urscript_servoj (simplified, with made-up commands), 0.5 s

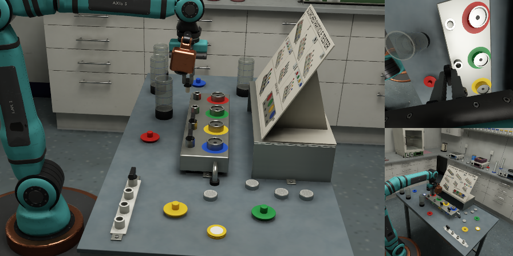R joints -39 -11 105 -1 86 97, 438 298 163, 1 -1 -100, 85 53 0, 11. Base. Camera 1332 -956 753, -51 74 -44, 81 58 2
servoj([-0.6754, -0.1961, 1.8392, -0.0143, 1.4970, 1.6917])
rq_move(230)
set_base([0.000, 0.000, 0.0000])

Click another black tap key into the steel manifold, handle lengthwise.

servoj([-0.8447, -0.1222, 1.8172, -0.0047, 1.4444, 1.8602])
rq_move(255)
set_base([0.000, 0.000, 0.0002])
